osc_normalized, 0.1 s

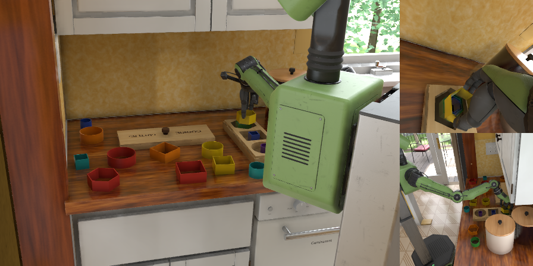R 583 -608 89, 0 0 -100, 33 -94 0, 60, tips 16 7 125, 24 81 125, 7 82 125, -10 43 56. Base. Camera -294 830 710, 56 -73 -39, -79 -61 2

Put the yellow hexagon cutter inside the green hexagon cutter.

[0.001, 0.005, 0.000, 0.000, 0.000, 0.000, 0.07, 0.000, 0.000, 0.000, 0.000, 0.000, 0.000, 0.000, 0.000, 0.000, 0.000, 0.000, 0.000, 0.013, 0.000, -0.010]
